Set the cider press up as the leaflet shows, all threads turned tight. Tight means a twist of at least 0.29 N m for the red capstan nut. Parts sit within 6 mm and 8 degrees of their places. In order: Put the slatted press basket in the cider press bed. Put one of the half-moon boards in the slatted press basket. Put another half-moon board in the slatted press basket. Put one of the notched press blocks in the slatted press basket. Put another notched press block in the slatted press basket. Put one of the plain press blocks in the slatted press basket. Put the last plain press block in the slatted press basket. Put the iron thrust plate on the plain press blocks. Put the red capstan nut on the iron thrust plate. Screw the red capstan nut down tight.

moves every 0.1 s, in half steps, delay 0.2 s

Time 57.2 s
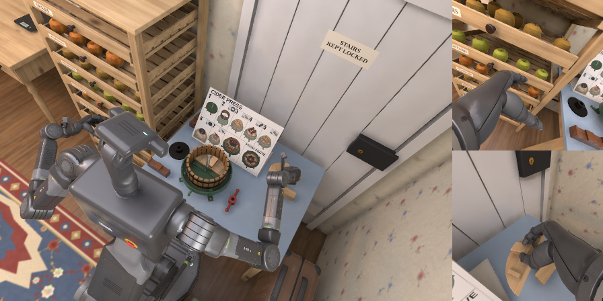C556 R610775406499575566600504498020t516529624i523561624m507568626r490543556l478542551e569754300 L391770444582557503503500400096t515512623i521394624m504394625r487393622l472396602e356764344

R432518393500492502500
R436538401
R446556413e446492409
R459570433e441512435
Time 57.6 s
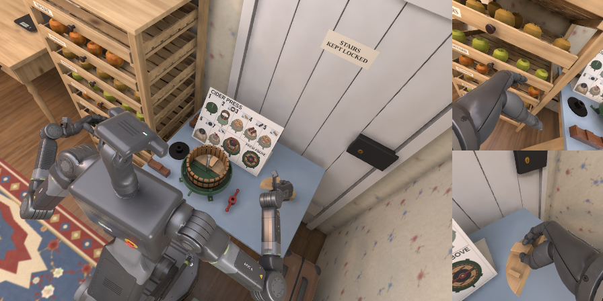C556 R596776386492575565600503508020t516529624i523560624m507568626r490543556l478542551e567744274 L391770444582557503503500400096t515512623i521394624m504394625r487393622l472396602e356764344

R475572458e449524461
R486566480e460530483
R494556494
R500540500
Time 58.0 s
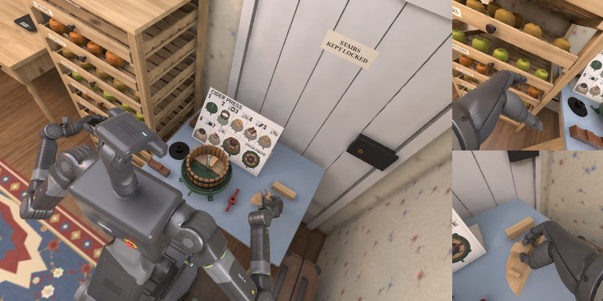C556 R587787372492575565600504509020t516529624i523560624m507568626r490543556l478542551e556745261 L391770444582557503503500400096t515512623i521394624m504394625r487393622l472396602e356764344

R502528502
R500520502t501514496m499488495
Ri500499500m499487495
Rt500514496m499489497 L502500502
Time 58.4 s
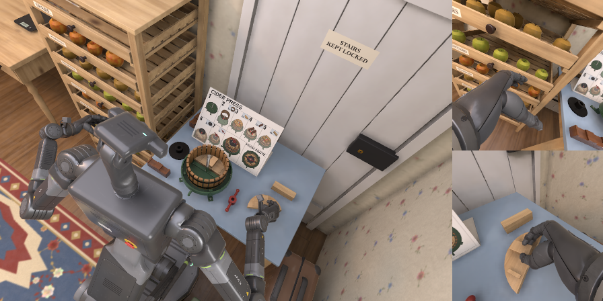C556 R587796371492575566600503509019t516529624i523560623m507567626r490543556l478542551e552750261 L391770444582557503503500400096t515512623i521394624m504394625r487393622l472396602e356764344

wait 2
R500512502t499505498m500495498
Rt500499500m500500499
Ri500501500m500501500
R500512502t500498500i500502500m500502500
Rt499497500i500504500m500502500
Rt499496501i500505501m500503500
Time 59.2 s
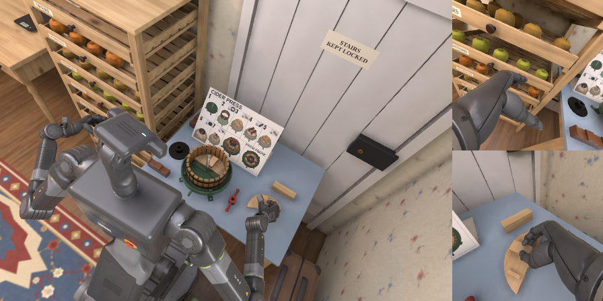C556 R587796371492575566600503509016t519533623i523559623m507568626r490543556l478542551e552750261 L391770444582557503503500400096t515512623i521394624m504394625r487393622l472396602e356764344

Rt497489501i500512502m500505499r500498504l501498502
Rt496485502i500516503m500504500r500499503l500499503
Rt494483502i500519504r500498507l501498505
Rt497492501i500521504r500500504l500499503
R504500500t499500500i500520503r500500504
R504472502i500503500r500500502l500500502
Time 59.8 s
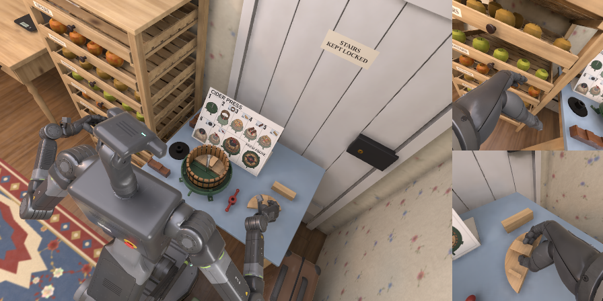C556 R586796371492575566600503509034t516520624i523564623m507573625r490542560l478541554e552750261 L391770444582557503503500400096t515512623i521394624m504394625r487393622l472396602e356764344

R502454502494500500500t501502500i500495500m499502500r500500502
R500452504484502498500i500493500r500500502e542464513
R498462512468504497500t500498500i500497500m500503500r500500502l500500502
R500476518450508495500r500499501e561496575
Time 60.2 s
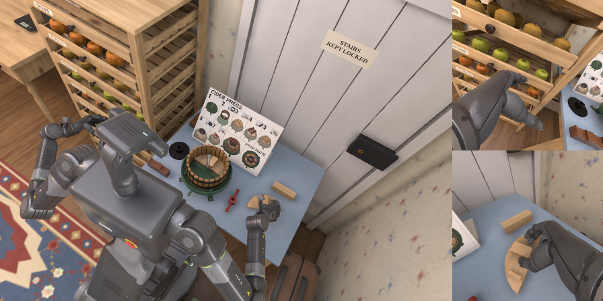C556 R587793371492576565600504508042t515519624i523579626m507574626r490541564l478540557e554748261 L391770444582557503503500400096t515512623i521394624m504394625r487393622l472396602e356764344

R502486520438510493500t500497500i500502500m500503500r500499501e542538607
R502490522430510495500l501499501e527556631
R498492522428508497500t500498500m500502500e523548644
R498490524428508499500
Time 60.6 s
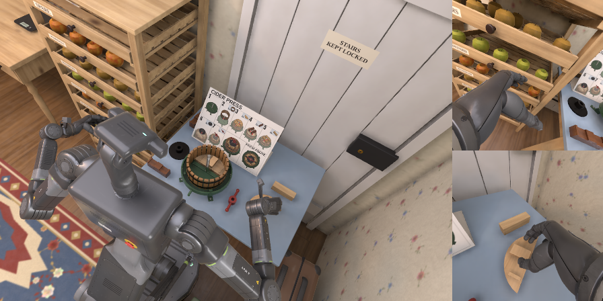C556 R587788373497591541600502503044t515517624i523576626m506576626r490541566l478540559e564748273 L391770444582557503503500400096t515512623i521394624m504394625r487393622l472396602e356764344

R497492526432508499500e523506646
R498494524446506499500e548452611
R500496516462506499500e565408577
R506498502476506500500e553414543
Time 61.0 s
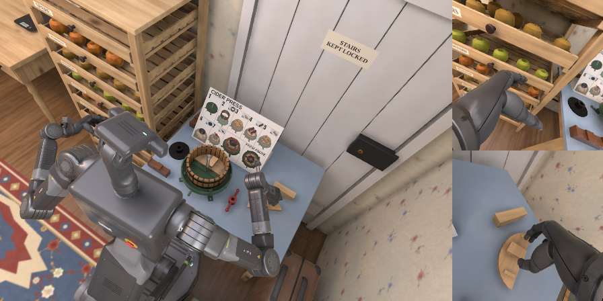C556 R587787375498600496600502496047t515516624i523578626m506578625r490540566l479539560e568754301 L391770444582557503503500400096t515512623i521394624m504394625r487393622l472396602e356764344

R506498498
hold
hold
hold
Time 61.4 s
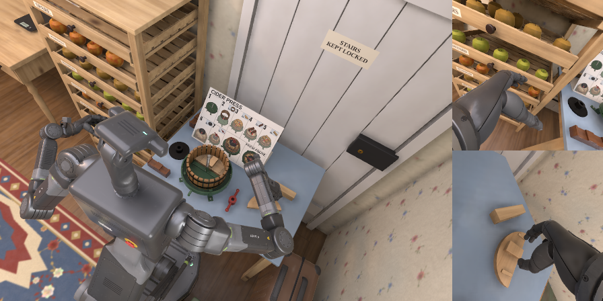C556 R587787376498597477600500493047t515516624i523578626m506578625r490540566l479539560e578741312 L391770444582557503503500400096t515512623i521394624m504394625r487393622l472396602e356764344

hold
R500502502t500501500i500499500m500499500
R500516502500498500500
R500532504502496498500t500503500i500496500m500497500
R500544504502496498500t500503500i500498500m500498500
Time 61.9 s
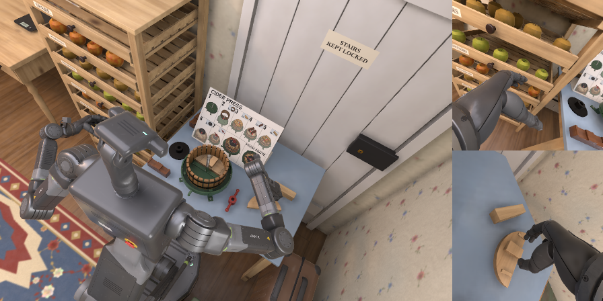C556 R587787376498597477600500493047t515516624i523577626m506578625r490540566l479539560e578741312 L391770444582557503503500400096t515512623i521394624m504394625r487393622l472396602e356764344

R500544504t500508499i500495499m500496499r500500498l500500498
R500538502t500501500i500498500m500499500r499500500l500500499
R502528502t500505499i500496499m500497499r500500499
R502516500t500498500i501501500m500499500r500500501l500500501
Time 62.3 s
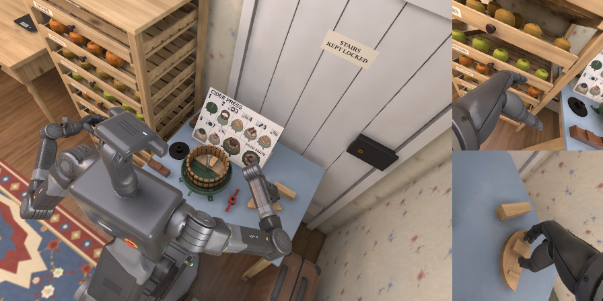C556 R587795377499598478600500495038t515521624i523573625m506575625r490540565l479539559e576743311 L391770444582557503503500400096t515512623i521394624m504394625r487393622l472396602e356764344

R502506500
Rt500498501
Rt500501500i500497500m500498500
Rt500504500i500495500m500496500
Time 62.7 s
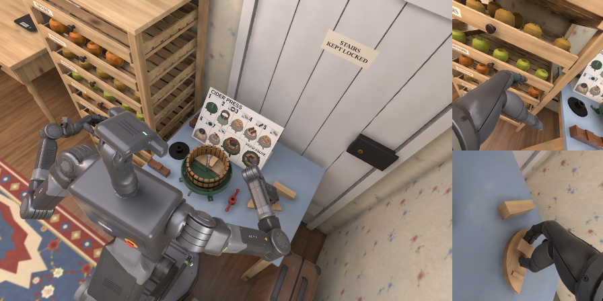C556 R587798376499598478600500495038t515520624i524573625m506573625r490540566l479539559e576745311 L391770444582557503503500400096t515512623i521394624m504394625r487393622l472396602e356764344

Rt500505500m500496500
Ri500495500m500496500
Rt500503500i500495500m500496500
Rt500504500i499500500m500496500
Rt500499500m500496500
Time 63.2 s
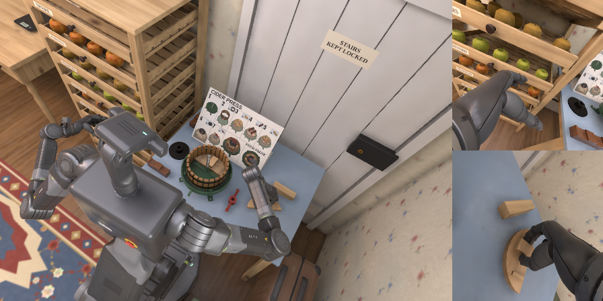C556 R587798376499598478600500495030t515524624i524569625m506569625r490540566l479539559e576745311 L391770444582557503503500400096t515512623i521394624m504394625r487393622l472396602e356764344

Rt500503499i499497499m500499499
Rt501509498i500493499m500497499r500500498l500500498
Rt501516496i500491498m500495498r500500497l501500497
Rt501516496m500494498
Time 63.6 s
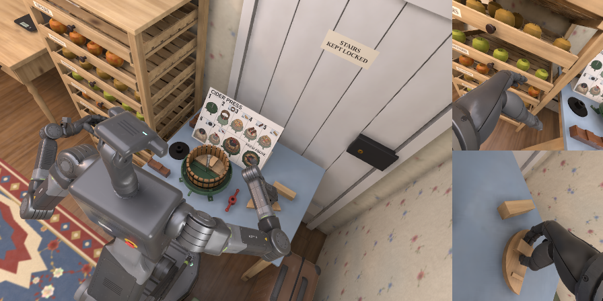C556 R587798376499598478600500495028t515524624i523567625m506567625r490540566l479539559e576745311 L391770444582557503503500400096t515512623i521394624m504394625r487393622l472396602e356764344

Rt501516496i499492498m500493498r500500497l501501497
Rr500500497
Rl500500498
Rr500500497l500500498
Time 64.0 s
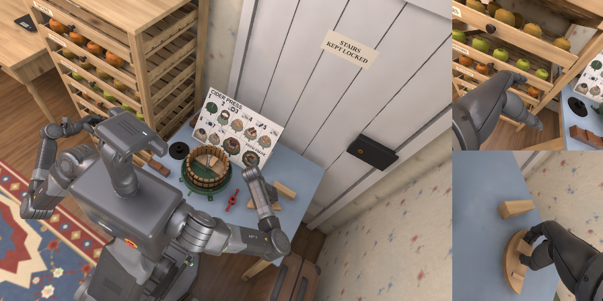C556 R587798376499598478600500495025t515526624i524566625m507566625r490540562l479540556e576745311 L391770444582557503503500400096t515512623i521394624m504394625r487393622l472396602e356764344

hold
R500488502t502516496r500501497l500501498
R500466502e510482500
R498442502498492500500
R492424498496476502500r499501498l500501498
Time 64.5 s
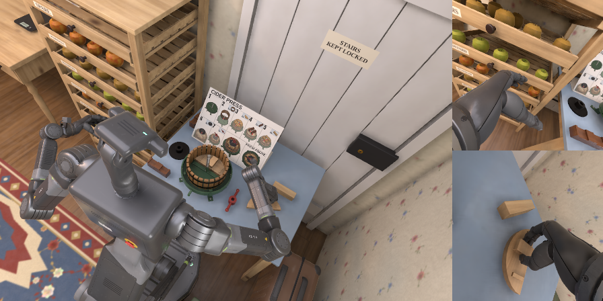C556 R587797376499598478600500495025t515526624i524566625m507566625r490541558l479540553e576744311 L391770444582557503503500400096t515512623i521394624m504394625r487393622l472396602e356764344

R480412494490458502500
R470394489486438504500
R460384489484426506500t502515496m499493497r500502499
R454376489484420508500
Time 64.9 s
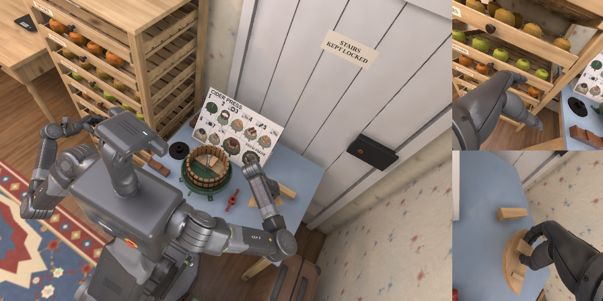C556 R584782375503597475599500514025t515526624i524566625m507566625r490542556l478541551e579738309 L391770444582557503503500400096t515512623i521394624m504394625r487393622l472396602e356764344

R448376489486420510500
R442378489486420512500
R436382489488420514500e516436484
R428382491490420516500e516430490
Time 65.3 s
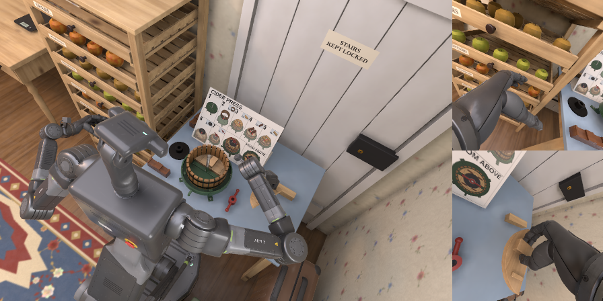C556 R575759373514594469579508561025t516526624i524566625m506566625r490543556l478541551e583727304 L391770444582557503503500400096t515512623i521394624m504394625r487393622l472396602e356764344

R418388492492420516500e514436500
R408396496494420518500e510446516
R398410502498420518500e505460534
R388426508500422520500e505470548
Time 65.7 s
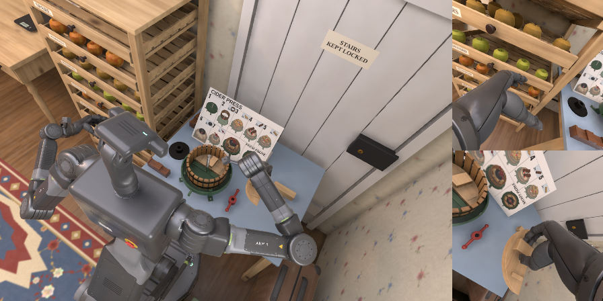C556 R561737371521594473535519592025t516526624i524566625m506566625r490543556l478541551e586715302 L391770444582557503503500400096t515512623i521394624m504394625r487393622l472396602e356764344

R376450518502420520500e503476560
R373480528504420518500
R375514538508420518500
R385546548510420516500
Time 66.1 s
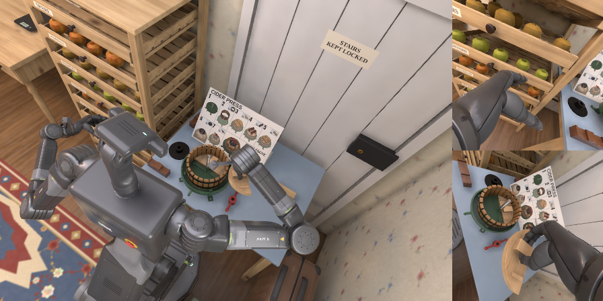C556 R540725373522596485483519597025t516526624i524566625m506566625r490543556l478541551e587708310 L391770444582557503503500400096t515512623i521394624m504394625r487393622l472396602e356764344

R399570556512422516500
R417586560514422514500e473594545
R433596563516432512500
R447600563518452506500
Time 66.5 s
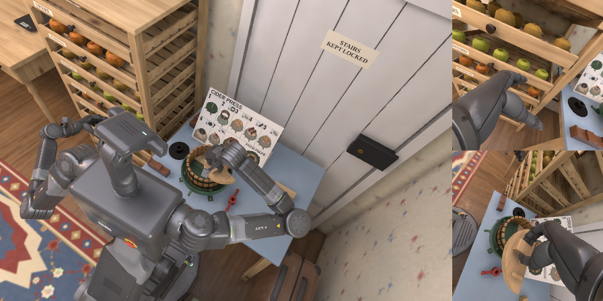C556 R519734382518598502435510575025t516526624i524566625m506566625r490543556l478541551e585715324 L391770444582557503503500400096t515512623i521394624m504394625r487393622l472396602e356764344

R461590555516474504500
R473572543512490502500
R485546528508500502500
R494522514
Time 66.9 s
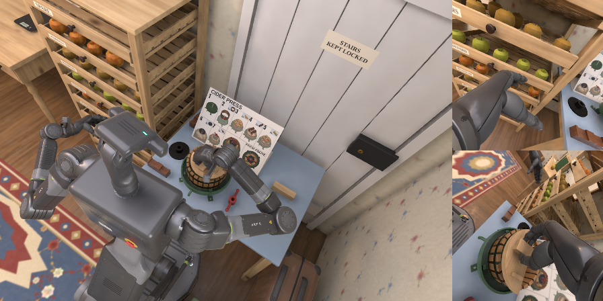C556 R509751394512598516415502553025t516526624i524566625m506566625r490543556l478541551e580731329 L391770444582557503503500400096t515512623i521394624m504394625r487393622l472396602e356764344

hold
R502500502
Rt501515496i498491497m500494498
hold
hold
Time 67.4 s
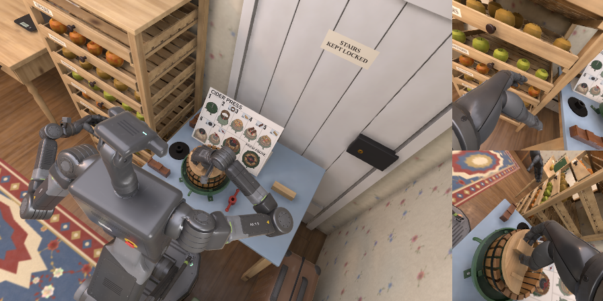C556 R507756396512598518416500554025t516526624i524566625m506566625r490543556l478541551e578736329 L391770444582557503503500400096t515512623i521394624m504394625r487393622l472396602e356764344

hold
R506498510500498500500
R510500516
R508500516
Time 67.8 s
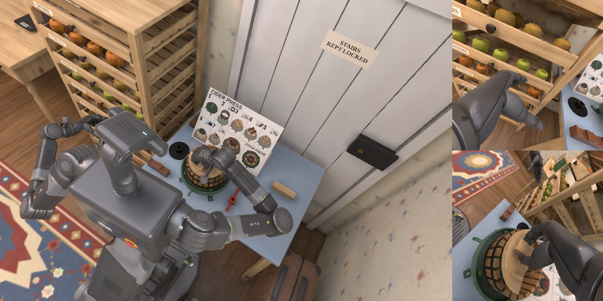C556 R507756396511598518416500554025t516526624i523566625m507566625r490543556l478541551e578736329 L391770444582557503503500400096t515512623i521394624m504394625r487393622l472396602e356764344

R504504508
R502510502
R502522500
R502532500
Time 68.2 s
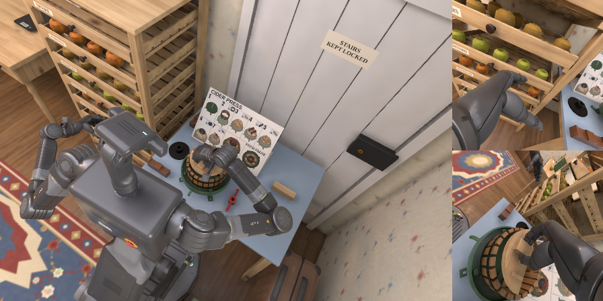C556 R508756399511598519415500553025t516526624i523566625m507566625r490543556l478541551e577736330 L391770444582557503503500400096t515512623i521394624m504394625r487393622l472396602e356764344

R502542500
R502556500
R502566500
R502570500t500515496i499491498
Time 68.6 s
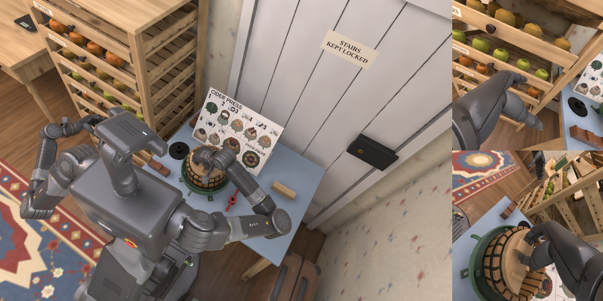C556 R508762399511598519415500553025t516526624i523566625m507566625r490543556l478541551e577738328 L391770444582557503503500400096t515512623i521394624m504394625r487393622l472396602e356764344

R502564500
R502550500
R500534500
R500522500
